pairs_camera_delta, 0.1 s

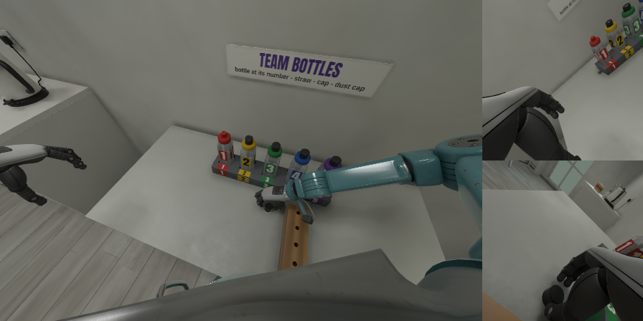R 107 174 617, 0 62 78, -94 -26 21, 40, tips 15 21 124, 21 75 125, 4 77 125. L -428 49 381, 0 62 79, -26 76 -60, 85, tips 15 3 124, 21 -97 125, 4 -97 125. Base. Camera 622, 0 -62 -78

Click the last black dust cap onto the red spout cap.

R: position x=+0 y=+3 z=+4 rotation rx=+0.1 ry=-0.1 rz=+0.0 grip=+1 thumb thumb_x=+0 thumb_y=-3 thumb_z=+0 index index_x=+0 index_y=+0 index_z=+1 middle middle_x=+0 middle_y=-3 middle_z=+0 | L: position x=+0 y=+0 z=+0 grip=-1 thumb thumb_x=+0 thumb_y=+0 thumb_z=+0 index index_x=+0 index_y=+0 index_z=+0 middle middle_x=+0 middle_y=-1 middle_z=+0 | base forward=+0 left=+0 turn_left=+0.0
